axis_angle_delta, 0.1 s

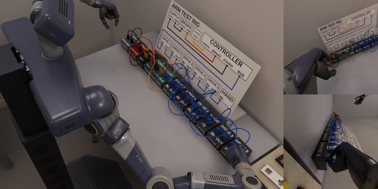R 558 -459 60, 77 17 -62, -7 98 19, 0, tips 11 40 122, 15 63 126, 7 45 62, -10 43 56, -22 42 51. L 378 282 313, 1 -34 -94, -100 -1 -1, 15, tips 15 -26 124, 15 -68 125, 7 -43 74, -10 -40 66, -21 -39 59. Base. Camera -115 -774 1117, 35 57 -74, 85 -53 0

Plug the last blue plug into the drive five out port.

right position: 0.1 0.3 -0.2; rotation: -0.99 0.10 0.00 5.6; thumb: 0.2 0.8 -0.3; index: 0.2 -1.2 -0.4; middle: 0.0 0.0 0.0; ring: 0.0 0.0 0.0; little: 0.1 0.0 0.0
left position: 0.2 -0.1 0.0; rotation: 0.30 0.55 -0.78 0.2; gripper: 1.5; thumb: 0.0 0.0 0.0; index: 0.0 0.0 0.0; middle: 0.0 0.0 0.0; ring: 0.0 0.0 0.0; little: 0.1 0.0 -0.1
base: 0.0 0.0 0.0
